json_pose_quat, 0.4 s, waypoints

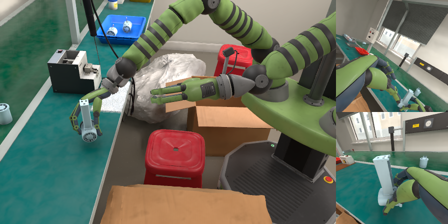R 855 -373 61, 41 44 -80, 81 -58 10, 48, tips 15 12 148, 23 75 145, 6 75 145. L 746 -142 292, 28 -86 -43, -96 -21 -20, 42, tips 15 -12 146, 23 -70 144, 6 -69 144. Camera 1215 375 749, -55 -58 -60, -74 67 4
{"right": {"position": [0.855, -0.373, 0.061], "rotation": [0.103, -0.835, -0.448, -0.303], "gripper": 0.048, "thumb": [0.015, 0.012, 0.148], "index": [0.023, 0.075, 0.145], "middle": [0.006, 0.075, 0.145]}, "left": {"position": [0.746, -0.142, 0.292], "rotation": [0.264, 0.625, -0.571, 0.462], "gripper": 0.042, "thumb": [0.015, -0.012, 0.146], "index": [0.023, -0.070, 0.144], "middle": [0.006, -0.069, 0.144]}}

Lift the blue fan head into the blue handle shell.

{"right": {"position": [0.855, -0.391, 0.041], "rotation": [0.102, -0.837, -0.441, -0.306], "gripper": 0.033, "thumb": [0.017, 0.039, 0.147], "index": [0.021, 0.051, 0.138], "middle": [0.006, 0.060, 0.139]}, "left": {"rotation": [0.265, 0.625, -0.572, 0.462], "index": [0.023, -0.070, 0.143]}}
